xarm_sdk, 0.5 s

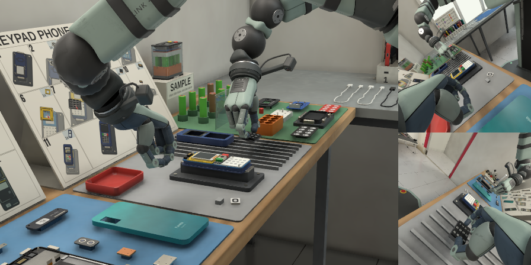R 441 -70 45, -16 -2 -99, 0 100 -2, 18, tips 14 18 91, 14 60 92, 5 38 53, -8 36 47. L 475 212 67, -28 0 -96, 1 100 0, 0, tips 15 -33 90, 17 -42 91, 5 -36 58, -8 -35 51. Base. Camera 62 909 354, 43 -86 -28, -90 -44 -2
right.set_servo_cartesian([441.1, -70.0, 44.7, -178.9, -9.2, -180.0])
right.set_gripper_position(191)
right.move_thumb(13.9, 18.0, 90.9)
right.move_index(14.2, 59.6, 91.6)
right.move_middle(5.4, 37.6, 53.1)
right.move_ring(-8.3, 35.7, 47.4)
left.set_servo_cartesian([474.9, 212.5, 67.3, -179.9, -16.3, 179.3])
left.set_gripper_position(0)
left.move_thumb(14.6, -33.1, 90.0)
left.move_index(16.9, -42.4, 90.8)
left.move_middle(5.0, -36.3, 57.7)
left.move_ring(-8.5, -35.0, 50.7)
base.move(0.0, 0.0, 0.0)

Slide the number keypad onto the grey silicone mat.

right.set_servo_cartesian([450.7, -122.0, 12.4, -178.7, -10.3, -180.0])
right.set_gripper_position(30)
right.move_thumb(13.9, 22.8, 89.4)
right.move_index(14.9, 54.0, 90.1)
right.move_middle(5.4, 37.7, 53.0)
left.set_servo_cartesian([474.9, 212.1, 67.4, -179.9, -16.3, 179.3])
left.move_thumb(15.2, -34.3, 89.3)
left.move_index(16.4, -40.8, 90.4)
left.move_middle(5.0, -36.3, 57.6)
left.move_ring(-8.5, -34.5, 51.0)
